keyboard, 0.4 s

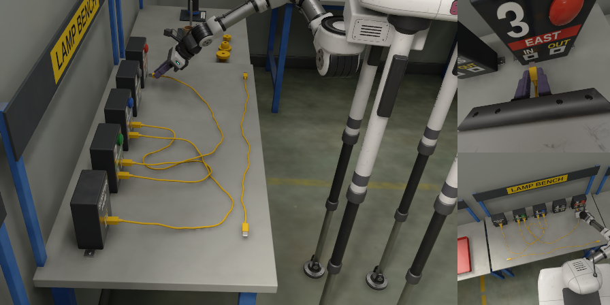R -210 849 1587, -72 70 -1, -1 0 100, 15. Base. Camera 899, 3 60 80, 100 -6 0

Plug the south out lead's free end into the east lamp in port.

> a18 f1 x15
